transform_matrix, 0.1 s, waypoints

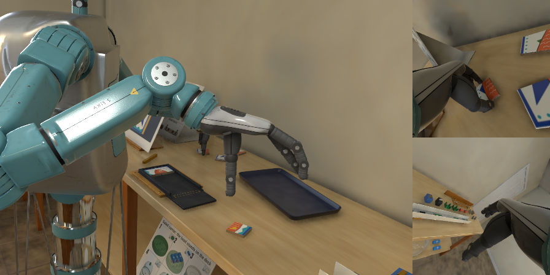R 411 -480 333, 36 -22 -91, 89 -21 40, 96, tips 15 -12 123, 21 106 124, 4 106 125. L 428 577 14, 0 0 -100, -3 -100 0, 33, tips 15 -13 124, 15 -79 125, 6 -43 72. Base. Camera 245 -1034 572, 11 95 -29, 99 -10 7
right matrix: 0.281 0.890 0.359 0.411 0.952 -0.211 -0.223 -0.480 -0.123 0.404 -0.906 0.333; gripper: 0.096; thumb: 0.015 -0.012 0.123; index: 0.021 0.106 0.124; middle: 0.004 0.106 0.125
left matrix: 1.000 -0.029 0.001 0.428 -0.029 -1.000 0.001 0.577 0.001 -0.001 -1.000 0.014; gripper: 0.033; thumb: 0.015 -0.013 0.124; index: 0.015 -0.079 0.125; middle: 0.006 -0.043 0.072
base: 0.000 0.000 0.000

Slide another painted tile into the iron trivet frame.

right matrix: 0.281 0.890 0.359 0.411 0.952 -0.211 -0.223 -0.479 -0.123 0.404 -0.906 0.332
left matrix: 0.999 -0.041 -0.003 0.427 -0.041 -0.999 -0.005 0.575 -0.003 0.005 -1.000 0.016; gripper: 0.019; thumb: 0.016 -0.026 0.122; index: 0.017 -0.064 0.123; middle: 0.006 -0.043 0.069
base: 0.000 0.001 0.001
